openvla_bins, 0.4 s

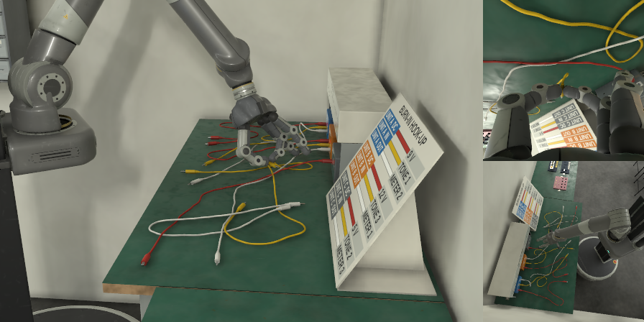R 73 2 1436, 35 94 7, 82 -34 46, 1, tips 0 -15 159, 30 103 174, 0 10 161, -30 95 176. Base. Camera 560, 0 -94 -35

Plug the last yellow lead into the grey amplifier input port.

147 120 146 128 43 95 0 128 128 128 128 128 128 128 128 128 128 128 128 128 128 128
